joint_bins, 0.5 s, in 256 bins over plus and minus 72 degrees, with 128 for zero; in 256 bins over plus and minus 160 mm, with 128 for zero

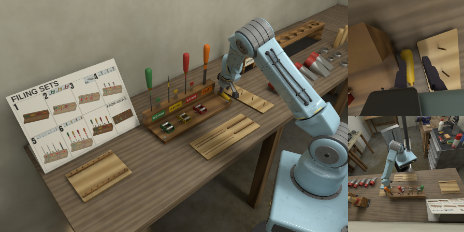R joints 15 47 -35 104 51 27 -63, 501 -375 40, 22 -27 -94, -53 -84 12, 32. Torso joints 479. Camera 260 765 819, 31 -71 -63, -92 -39 -1

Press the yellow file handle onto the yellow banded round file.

130 127 128 127 127 129 127 112 128
